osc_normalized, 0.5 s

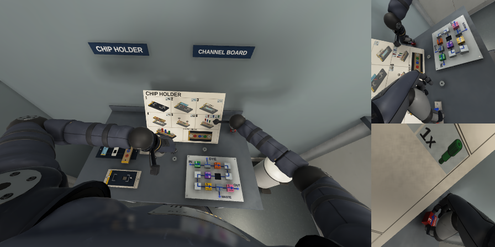R 616 -185 29, -1 -26 -97, 100 -2 0, 15, tips 15 25 124, 15 66 125, 6 44 74, -10 41 66, -21 39 59. L 320 158 131, -5 29 -96, -57 78 27, 47, tips 15 -4 124, 15 -89 125, 6 -44 74, -10 -41 66, -22 -39 60. Base. Head 12 54. Camera 121 15 698, 57 12 -81, 21 -98 0

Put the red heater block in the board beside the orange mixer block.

[-0.187, 0.051, 0.283, 0.034, 0.031, 0.336, 1.00, 0.011, 0.072, -0.022, 0.013, -0.071, -0.028, 0.001, 0.001, -0.022, 0.000, 0.000, -0.016, 0.006, 0.007, -0.019, 0.000, 0.000, 0.000, 0.000, 0.000, 0.000, 0.02, 0.000, 0.000, 0.000, 0.000, 0.000, 0.000, 0.000, 0.000, 0.000, 0.000, 0.000, 0.000, 0.000, 0.000, 0.000, 0.000, 0.000, 0.000, 0.000, 0.000]
